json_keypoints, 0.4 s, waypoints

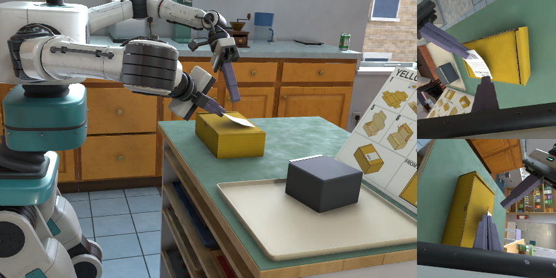R 496 -39 111, 68 56 -48, 55 5 84, 0. L 562 36 132, 16 -61 -78, 2 79 -61, 0. Base. Camera 187 -1207 433, 22 92 -32, 97 -22 6
{"right": {"points": [414.4, -106.2, 168.8, 490.3, -39.8, 103.0, 501.5, -38.8, 119.9]}, "left": {"points": [542.8, 109.3, 225.0, 562.2, 44.1, 125.6, 561.7, 28.3, 137.8]}, "base": [0.0, 0.0, 0.000]}

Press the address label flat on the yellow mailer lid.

{"right": {"points": [410.9, -107.4, 151.5, 486.8, -41.1, 85.5, 497.8, -40.1, 102.3]}, "left": {"points": [535.2, 64.2, 209.4, 554.5, -0.8, 109.9, 554.0, -16.9, 122.4]}, "base": [0.0, -0.1, 0.000]}
